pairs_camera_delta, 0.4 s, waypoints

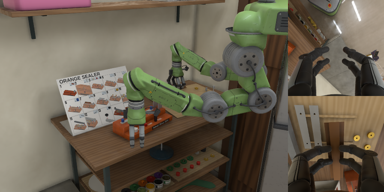R 200 -44 1710, 1 92 39, 52 33 -79, 15, tips 18 -17 130, 18 15 130, -18 15 130, -18 -16 130. L -28 177 1069, 1 93 38, 4 38 -93, 35, tips 18 25 147, 18 -25 147, -18 -25 147, -18 25 147. Base. Camera 716, -1 -92 -38

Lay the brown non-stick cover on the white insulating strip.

R: position x=-88 y=+6 z=-118 rotation rx=-0.7 ry=-4.9 rz=-2.2 grip=-14 thumb thumb_x=+0 thumb_y=+6 thumb_z=-3 index index_x=+0 index_y=-11 index_z=-6 middle middle_x=+0 middle_y=-11 middle_z=-6 ring ring_x=+0 ring_y=+12 ring_z=-6 | L: position x=+0 y=+0 z=+0 rotation rx=+0.1 ry=+0.0 rz=+0.0 grip=+1 thumb thumb_x=+0 thumb_y=+1 thumb_z=+0 index index_x=+0 index_y=+0 index_z=+0 middle middle_x=+0 middle_y=+0 middle_z=+0 ring ring_x=+0 ring_y=+0 ring_z=+0 | base forward=+0 left=+0 turn_left=+0.0
